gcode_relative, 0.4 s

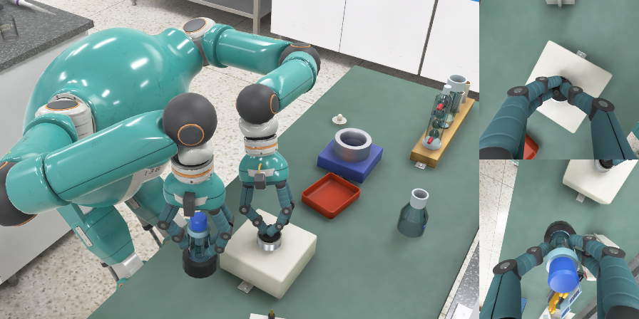R 501 -336 1044, 0 0 -100, 90 44 0, 26, tips 0 -21 145, 12 22 147, -12 22 146. L 536 -164 952, 28 -24 -93, -89 -43 -16, 2, tips 0 10 145, 12 -5 145, -12 -15 147. Camera 869 -792 1675, -42 66 -62, 84 54 0

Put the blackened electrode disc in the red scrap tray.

T1 G91 G1 X0.0 Y0.0 Z0.0 A0.0 B0.0 C0.0 S11.8
T2 G91 G1 X2.0 Y15.3 Z25.3 A0.1 B0.1 C1.5 S0.0
